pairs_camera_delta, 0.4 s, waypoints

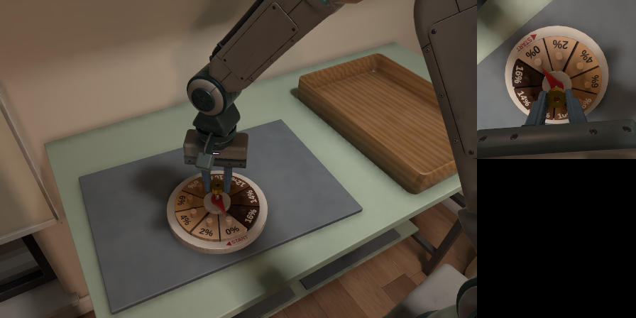R -42 51 742, -2 73 69, -100 -7 4, 27. Base. Camera 639, 3 -73 -69

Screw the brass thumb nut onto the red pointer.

position x=-1 y=+3 z=+2 rotation rx=+0.1 ry=+0.2 rz=+0.1 grip=-10 | base forward=+0 left=+0 turn_left=+0.1
